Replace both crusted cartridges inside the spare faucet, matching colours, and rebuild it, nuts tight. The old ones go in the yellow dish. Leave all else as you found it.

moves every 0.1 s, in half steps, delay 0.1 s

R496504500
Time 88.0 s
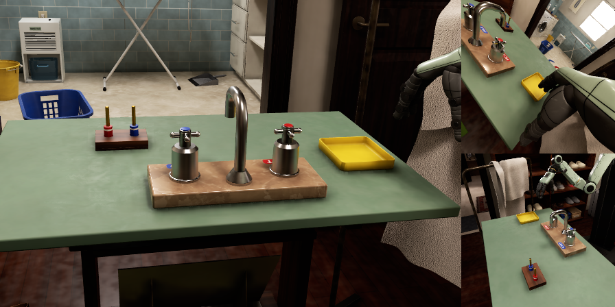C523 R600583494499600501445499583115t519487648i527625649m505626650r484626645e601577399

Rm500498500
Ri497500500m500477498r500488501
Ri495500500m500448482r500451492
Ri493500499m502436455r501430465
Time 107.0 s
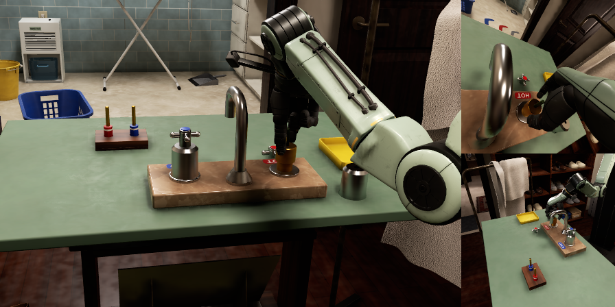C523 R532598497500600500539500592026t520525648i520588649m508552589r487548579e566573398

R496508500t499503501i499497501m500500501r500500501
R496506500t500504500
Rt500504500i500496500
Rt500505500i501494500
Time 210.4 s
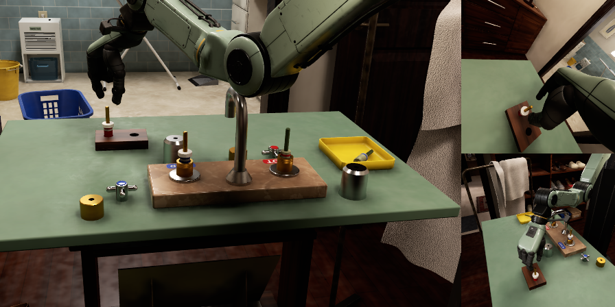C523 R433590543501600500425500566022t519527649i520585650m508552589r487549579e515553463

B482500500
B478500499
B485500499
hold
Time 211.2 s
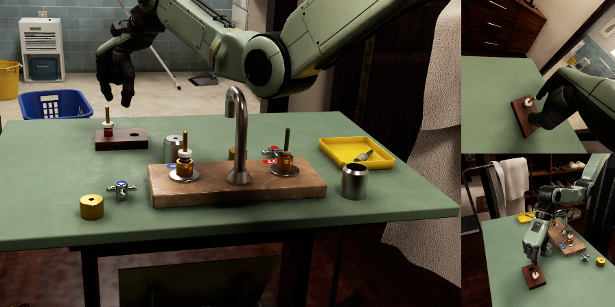C523 R439590537500600500425500566022t519527649i520585650m508552589r487549579e517552457

hold
hold
hold
hold
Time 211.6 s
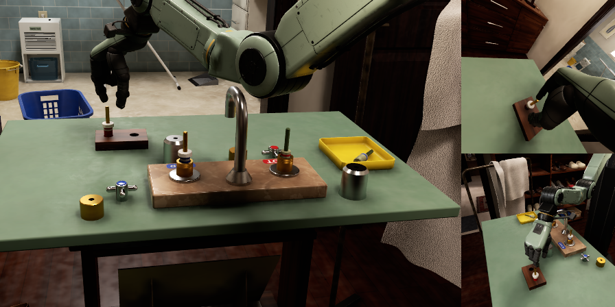C523 R437591536501600500425501566022t519527649i520585650m508552589r487549579e517552457

R509496500i500501500
R533478499t500504500i500497500
R561464501t500505500i500496500
R579474501t500505500
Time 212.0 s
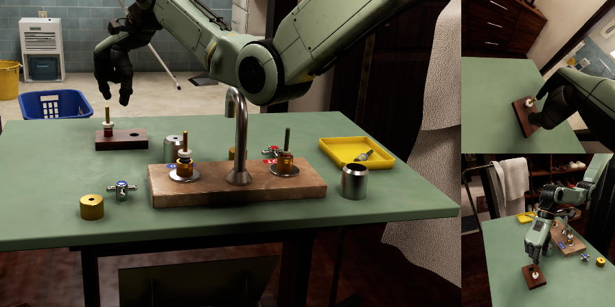C523 R443586536500600501425500566018t519530649i520583650m508552589r487549580e522555456

R589492499t500504500i500496500
R592502497t500504500i500496500
R594502496i501496500
R594502491
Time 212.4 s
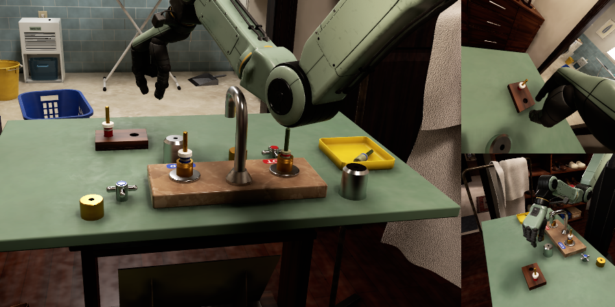C523 R465584535500600501425499566011t520535649i520579650m508552589r487549580e534563453

R596502486497500499500t501506499i501494499m500500497r500500497
R596502477t500499500i500501500m499500500r500499500
R594502469t500503499i500497499r500499500
R591500462t499497501i499501501m500500502r500500502
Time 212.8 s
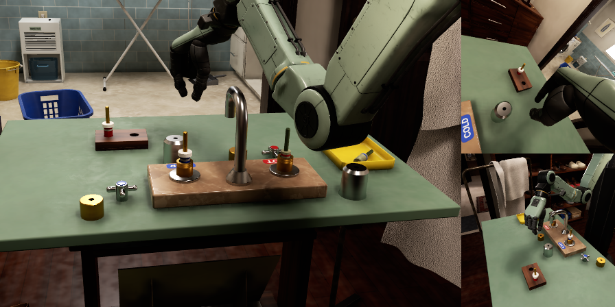C523 R486583530499600501425499566008t520537648i521576649m508552589r487548579e545571446

R588500457
R585500451
R579502448
R575504443
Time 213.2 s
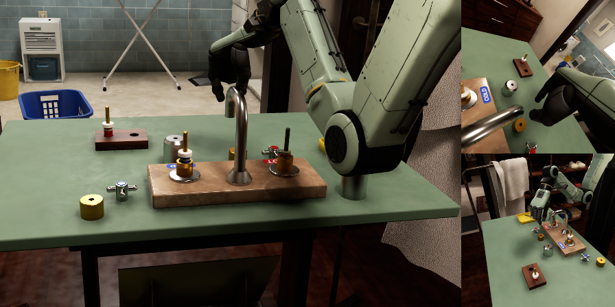C523 R507582519499600501425499566010t519535649i521576650m508552589r487548580e555577436

R571504440
R566504439
R562504436
R557504434
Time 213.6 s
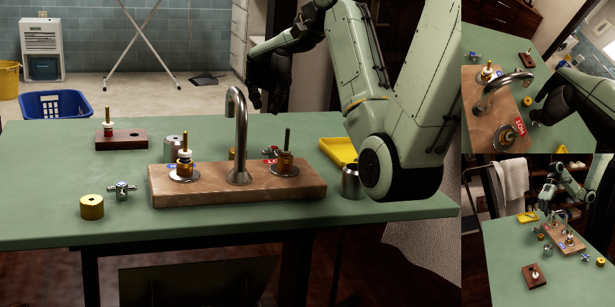C523 R526581506499600501425498566010t519535649i521576650m508552589r487548580e562581424

R545504438
R514506460
R482510487
hold
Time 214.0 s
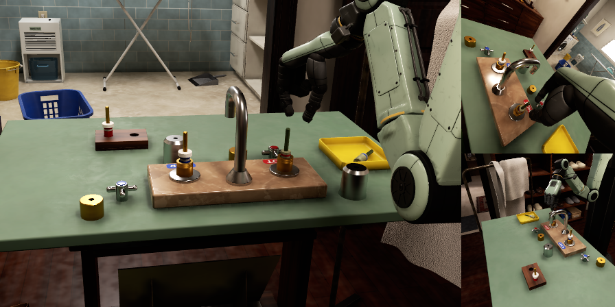C523 R535581496499600501425499566010t519535649i521576650m508552589r487548580e564583416

R482508504497500499500
hold
hold
hold
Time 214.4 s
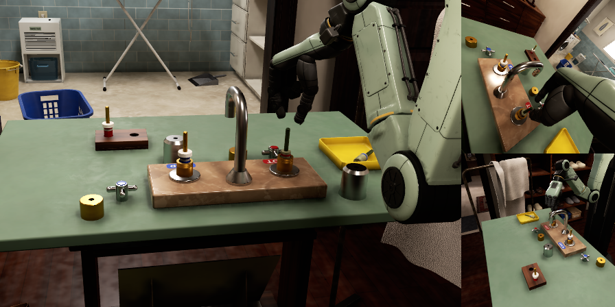C523 R532581496500600500425500566010t519535649i521576650m508552589r487548580e564583416

hold
R499504507500500500500
R497506508
R494506505
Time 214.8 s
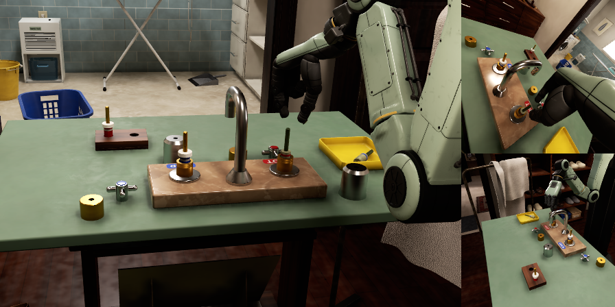C523 R534581497499600501425499566010t519535649i521576650m508552589r487548580e564583416

hold
hold
hold
hold
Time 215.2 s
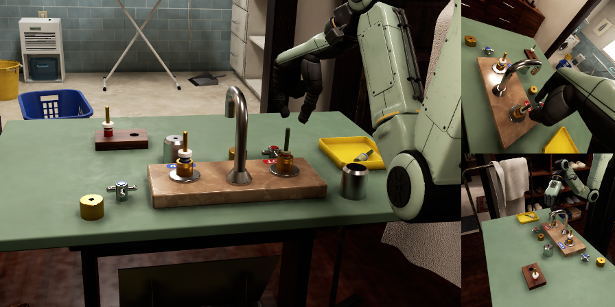C523 R534581497500600501425499566010t519535649i521576650m508552589r487548580e564583416

hold
hold
hold
hold
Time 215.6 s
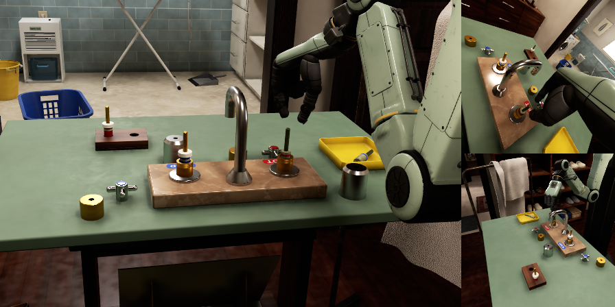C523 R534581497500600501425499566010t519535649i521576650m508552589r487548580e564583416

R486528503
R479550502t500504500i500497500
R484556504t501506499i501495499m500500499r500500499
R493552504t500503500i500497500m499500500r500499500
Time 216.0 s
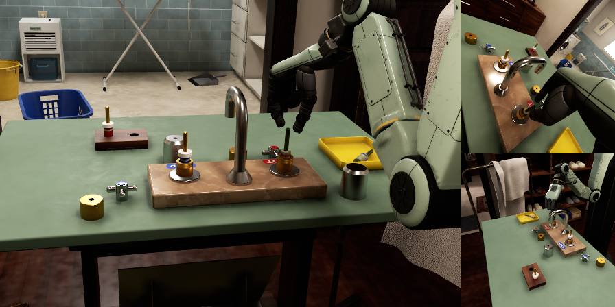C523 R532589497500600501425500566006t520538649i521574650m508552589r487548580e565583411

R496536504t500504500i501496500r500499500
R496520504t500504500i501496500m500500501r500500501
R495510503t500506500i501494500r500501500
Rt500506500i500495500
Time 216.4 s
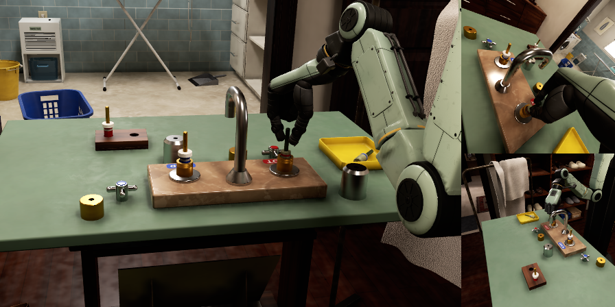C523 R532594497500600501425499566000t520543649i522569650m508552590r487548580e566584408

Rt500503500
Rt500504498i500496498m500500499r500500499
Rt501507497i502493497m500500497r500500497
Rt501510496i502490496m500499496r500500496
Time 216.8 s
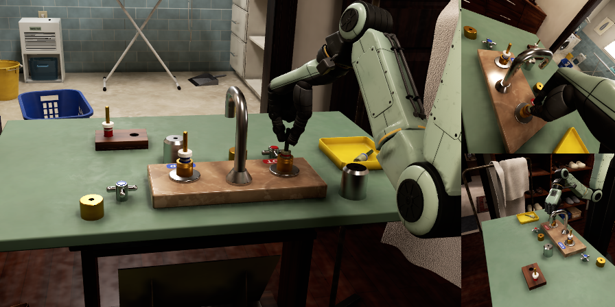C523 R532594497500600501425499566000t520544649i522568650m508552589r487549579e566584408

Rm500500496
Rt501510497m500500496r500500497
Rm500500496r500500497
Rm500500496r500500497
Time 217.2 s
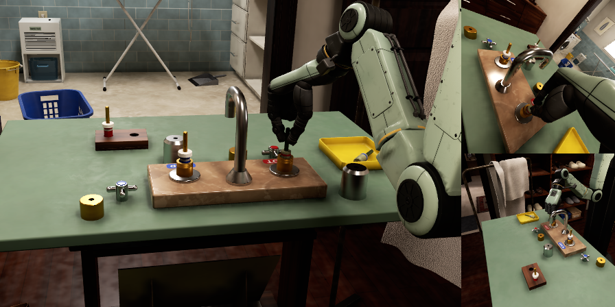C523 R532594497500600501425499566000t520545648i522567650m508552583r487549574e566584408

R493506504m500500496r500501497
R488506504m500500496r500501497
hold
R492504502m500501497r500501497
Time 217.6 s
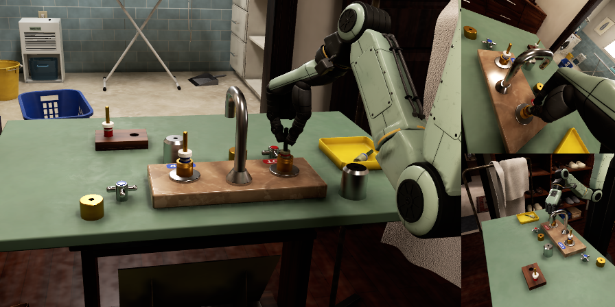C523 R531594497500600501425499566000t519545648i522567650m508552579r487550571e566584408

hold
hold
R493500504m500501499r500501498
R493476504
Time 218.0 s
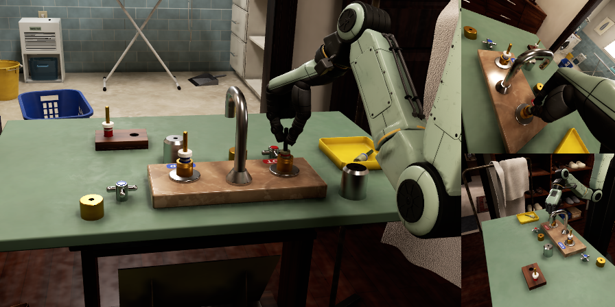C523 R531593497500600501425499566000t519545648i522567650m508554577r487551568e566584408

R496450506
R511446517
R528458533
R544484552
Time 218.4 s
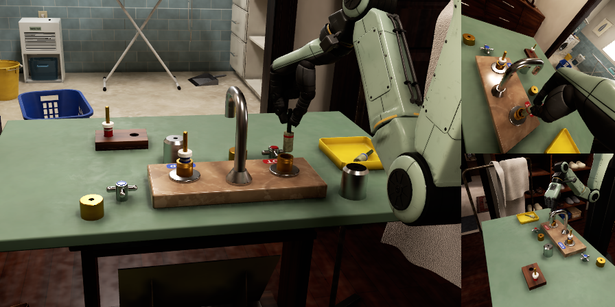C523 R535582500499600501425499566000t519545648i522567650m508554576r487551567e564582418

R557508566
R566524570
R567530572
R568534574
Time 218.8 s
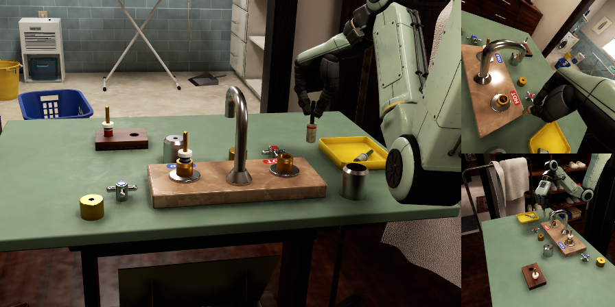C523 R550585514499600500425499566000t519545648i522567650m508554576r487551567e567580428

R568534574
R567532572
R561530566
R536520540
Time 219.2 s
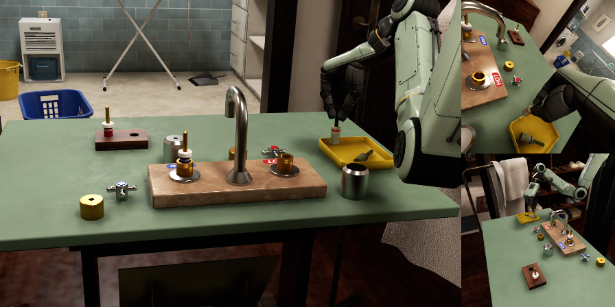C523 R565592530499600500425499566000t519545648i522567650m508554576r487551567e572577438

R507508514t503509497
hold
hold
hold
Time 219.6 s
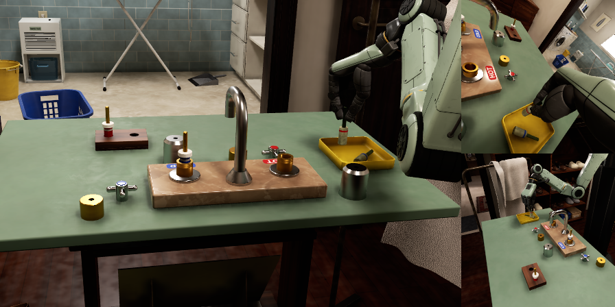C523 R567592531499600501425499566000t520545648i522567650m508554576r487551567e573577439

hold
R509518513487500511500
R520530523475500521500
R522532527471500523500
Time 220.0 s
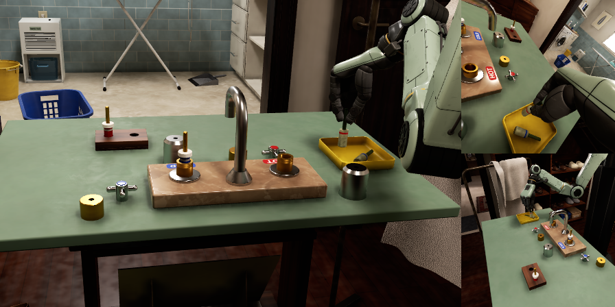C523 R569595533491599491425499566000t520545648i522567650m508554576r487551567e575574444

R520534526471500523500
R515534522473500522500
R512534519477500520500
R513532522485500514500
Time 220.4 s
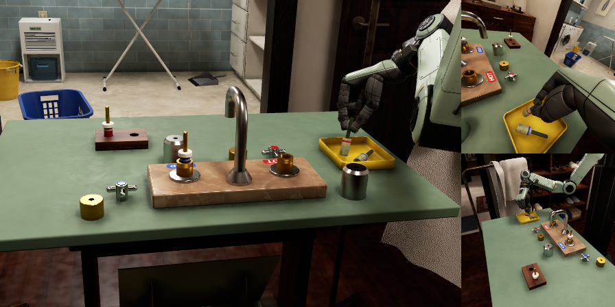C523 R573602537474592471424500566000t520545648i522567650m508554576r487551567e582567455

R520530531494502505500
R522530531
R520532526
R515532522
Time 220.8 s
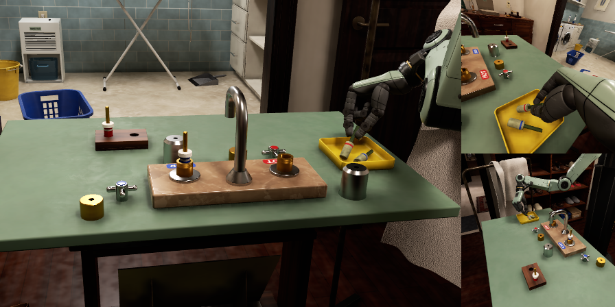C523 R578608543471590468425499566000t521545648i522567650m508554576r487551567e586562462

R511530517
R505524511
R501520506t500509498
R500514504t500504499i500496499
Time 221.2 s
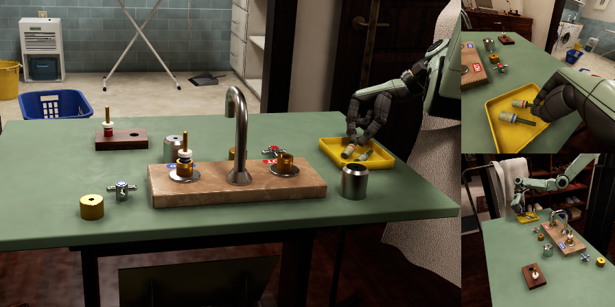C523 R581613546471590468425499566000t521545648i522567650m508554576r487551567e587559465

R496508502t500499500i500501500
R496506500
Ri500501500
Rt500499500i500501500
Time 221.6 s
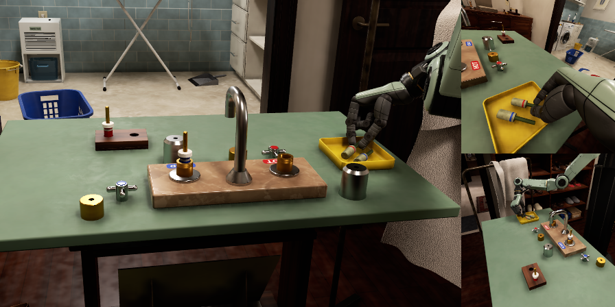C523 R581614546472591469425499566000t520543648i522569650m508554576r487551567e588559465

Ri500502500
Rt500495500i499505500m500500501r500499501
Rt500492500i499508500m500498504r500498506
Rm500496506
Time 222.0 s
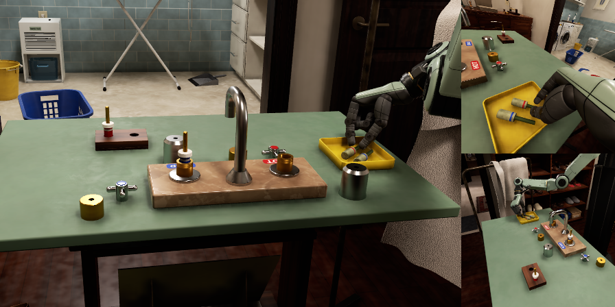C523 R581614546472591469425499566005t520539648i521573650m508554578r487550569e588559465

Rt499496500i499504500m500500506r500499507
Rt499498500i499502500m500500504r500499507
R496484500m500500503r500499506
R496456500m500500503
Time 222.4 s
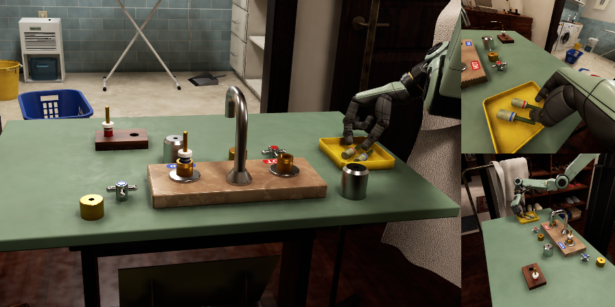C523 R581612546472591469425499566011t520535648i521578650m508552584r487548578e587559465

R496456500m500500503
Rm500500503r500500501
Rm500500503
hold
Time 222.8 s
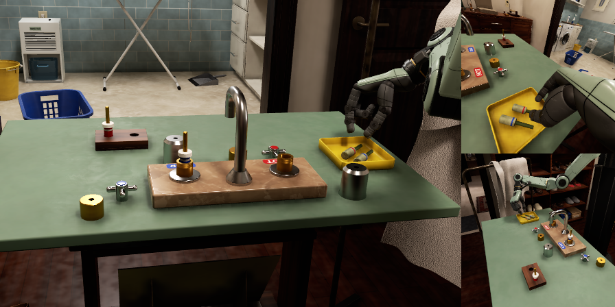C523 R581606546472591469425499566011t519535648i520578650m508552588r487548580e587560465

Rm500501502
R496502500 B504500500
B514500500
B521500499
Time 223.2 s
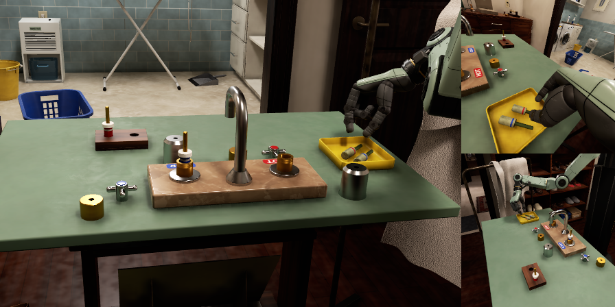C523 R579605547471591469425499566011t519535648i520578650m508552589r487548580e586560467

R492508506497498499500 B520500497
hold
hold
hold
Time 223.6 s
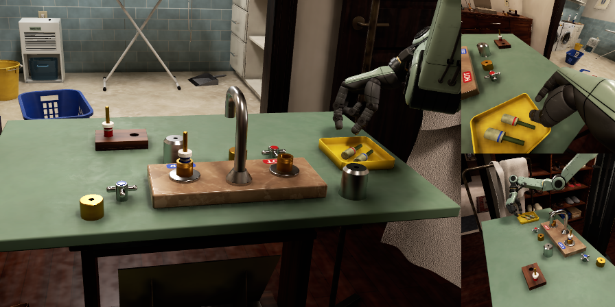C523 R576606553472590468425500566011t519535648i520578650m508552589r487548580e584559472

hold
hold
hold
hold
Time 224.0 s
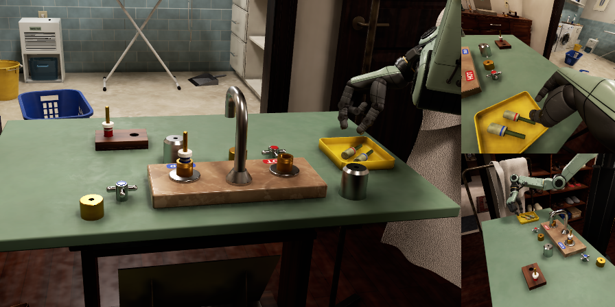C523 R578606553471590468425499566011t519535648i520578650m508552589r487548580e584559472

hold
hold
hold
R452496497504500498500
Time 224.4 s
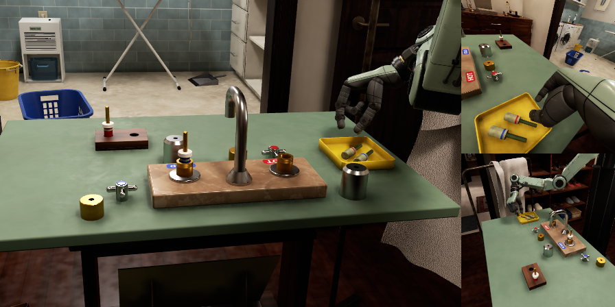C523 R577606552472590468425499566011t519535648i520578650m508552589r487548580e583559472

R402490491506500495500t500504499i500496499m500500499r500500499
R380490488507500492500t500501500i500499500m499500500r500501500
R382492491505500493500t500502500i500497500r500500499
R387494493505500493500t501505499i501495499m500500497r500500498
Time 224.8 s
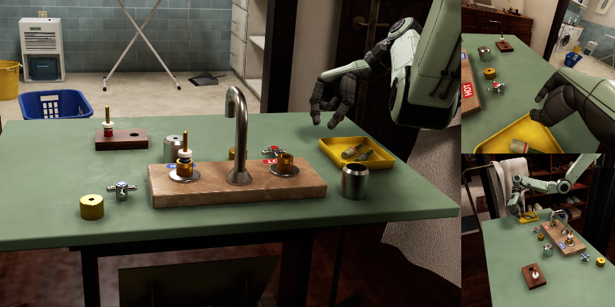C523 R554603550476593473425500566009t519536648i521576650m508552589r487549579e572566465

R393494495506500495500t500499500i500501500m500500501r500500501
R392492493506500495500m500500501r500500501
R388492491506500495500
R387492493506500495500
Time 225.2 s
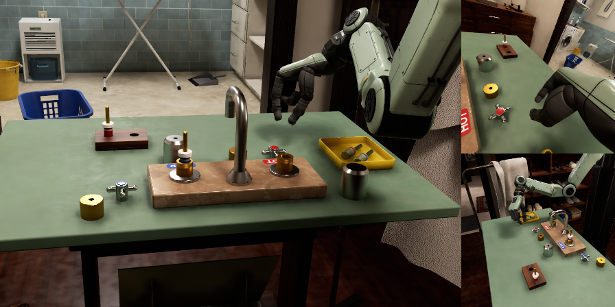C523 R530600548481596478425500566009t519536648i521576650m508552589r487549580e561569461

R388492495506500495500
R391492496506500495500
R390494494506500495500
R390492494506500495500
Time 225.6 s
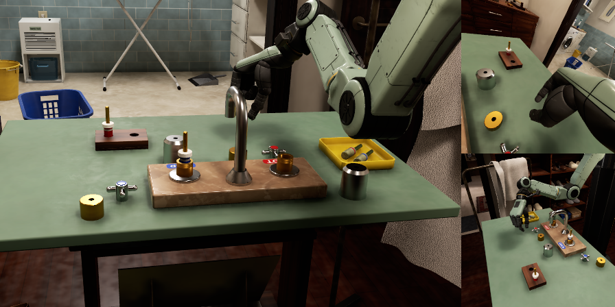C523 R506597547486598483424500566010t519536648i521577650m508552589r487549580e550569460

R391492496506500495500
R391492496509502496500
R391494496509502496500
R391494496506500495500
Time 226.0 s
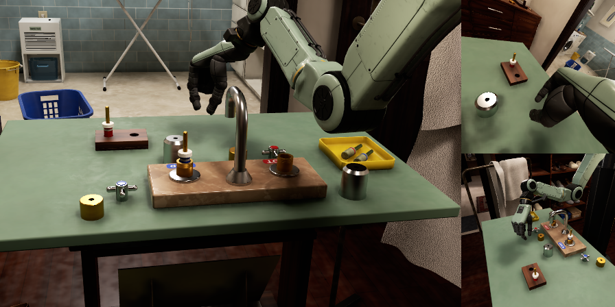C523 R482595545490599489425500566010t519536648i521577650m508552589r487549580e539566460

R389492497506500495500
R390494499506502495500
R393494500507502496500
R393492500507500496500
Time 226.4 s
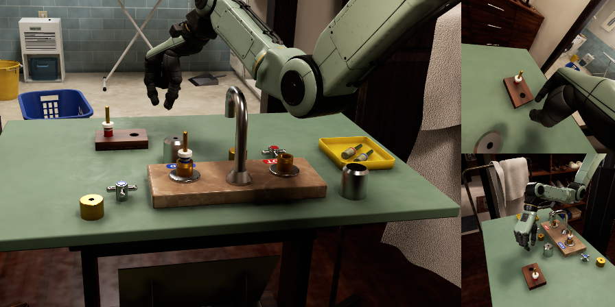C523 R458592544495600494425501566010t519536648i521577650m508552589r487549580e526560462

R394492499506500495500
R395490500507502496500
R405500502506502495500
R450504502
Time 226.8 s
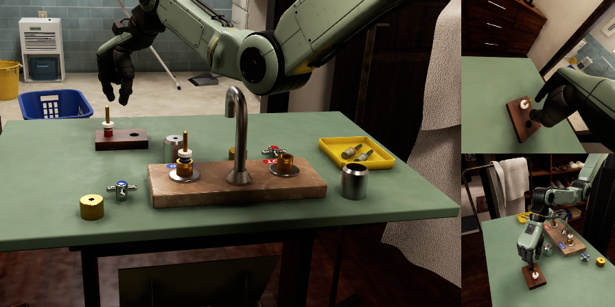C523 R433592542501600498425502566010t519536648i521577650m508552589r487549580e512550464

R496498504
R519490506
R525482505503500505500
R517486503
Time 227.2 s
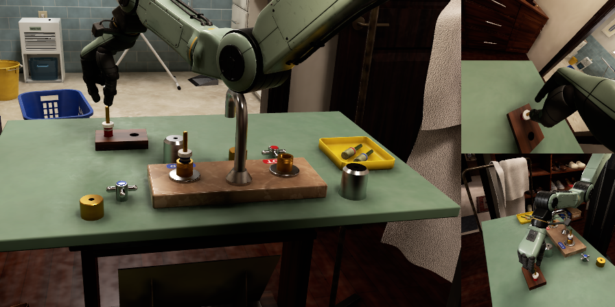C523 R432590543500600500425500566010t519536648i521577650m508553589r487549580e514552464

R498500501
R487506500
hold
hold
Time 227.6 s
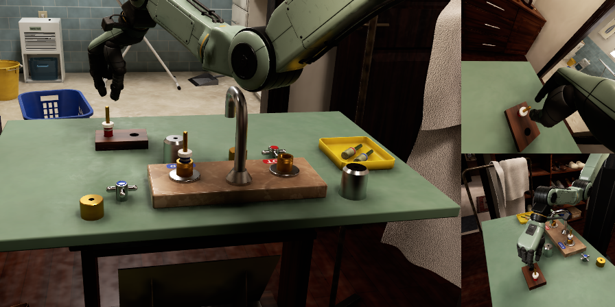C523 R434589543500600500425500566010t519536648i521577650m508553589r487549580e513551464

hold
hold
hold
hold
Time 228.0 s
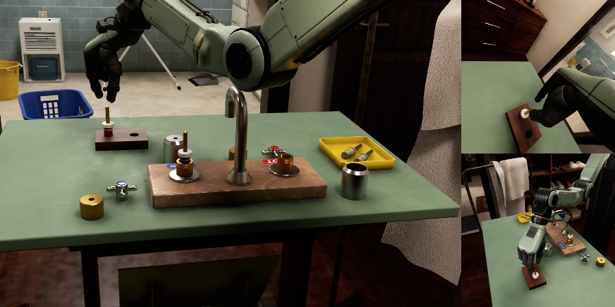C523 R431590543500600500425500566010t519536648i521577650m508553589r487549580e513551464

hold
R512498501
hold
hold
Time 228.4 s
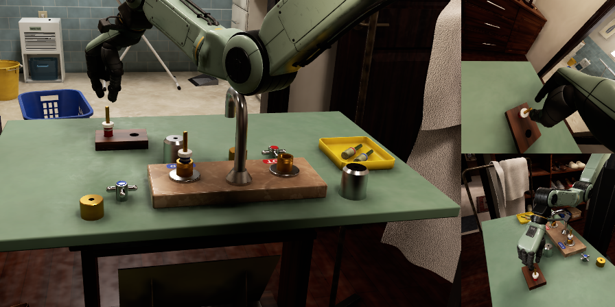C523 R433589543500600500425500566010t519536648i521577650m508553589r487549580e514552463

hold
hold
hold
hold
